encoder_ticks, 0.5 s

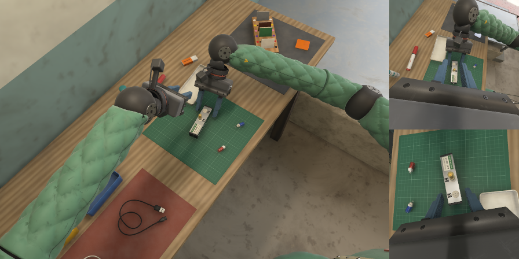R joints 71 2 -62 81 -82 97 -62, 699 279 20, -44 36 -82, 64 77 0, 52. L joints -6 108 15 126 118 -36 169, 655 358 202, 54 -55 -64, -71 -70 0, 31. Torso joints 461. Camera 155 405 869, 49 -7 -87, -22 -97 -5
2854,2071,1338,2973,1110,3157,1340,52,1985,3282,2216,3485,3390,1634,3970,31,461

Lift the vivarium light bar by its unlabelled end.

2855,2072,1340,2977,1109,3155,1341,0,1983,3283,2216,3485,3390,1636,3970,31,461
